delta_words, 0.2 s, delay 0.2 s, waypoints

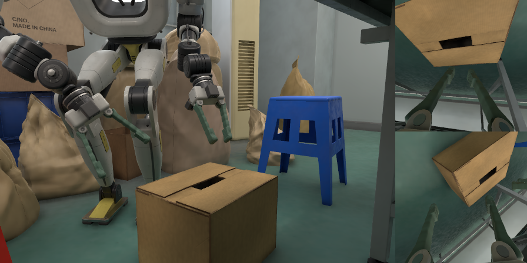R -184 164 674, 63 78 -7, 68 -50 54, 124. L 63 141 791, 26 85 -47, 88 0 48, 34. Camera 507, 0 15 99, 100 1 0

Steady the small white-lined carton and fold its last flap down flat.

R up 2 tipaway 0 L up 2 tipaway 0 open 62
